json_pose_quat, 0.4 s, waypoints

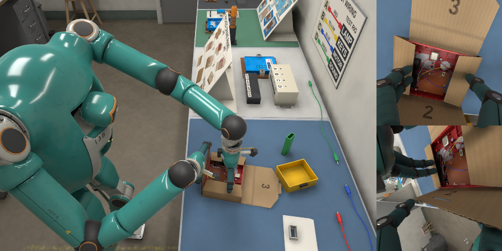R 467 9 85, 17 73 -66, -24 -62 -75, 96, tips 0 -57 146, 12 56 146, -12 56 146. L 555 -7 47, 0 3 -100, 12 -99 -3, 104, tips 0 60 145, 12 -60 147, -12 -60 147. Base. Camera 534 -596 881, -13 69 -72, 99 15 -3
{"right": {"position": [0.467, 0.009, 0.085], "rotation": [0.411, -0.900, 0.144, -0.026], "gripper": 0.096, "thumb": [0.000, -0.057, 0.146], "index": [0.012, 0.056, 0.146], "middle": [-0.012, 0.056, 0.146]}, "left": {"position": [0.555, -0.007, 0.047], "rotation": [0.015, -0.998, -0.060, 0.000], "gripper": 0.104, "thumb": [0.000, 0.060, 0.145], "index": [0.012, -0.060, 0.147], "middle": [-0.012, -0.060, 0.147]}, "base": [0.000, 0.000, 0.000]}

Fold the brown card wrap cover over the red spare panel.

{"right": {"position": [0.456, 0.008, 0.097], "rotation": [0.415, -0.899, 0.137, -0.026], "gripper": 0.097, "thumb": [0.000, -0.057, 0.145], "index": [0.012, 0.059, 0.146], "middle": [-0.012, 0.057, 0.146]}, "left": {"position": [0.560, -0.008, 0.044], "rotation": [0.033, -0.999, -0.011, 0.001], "gripper": 0.112, "thumb": [0.000, 0.066, 0.145], "index": [0.012, -0.062, 0.147], "middle": [-0.012, -0.063, 0.147]}}
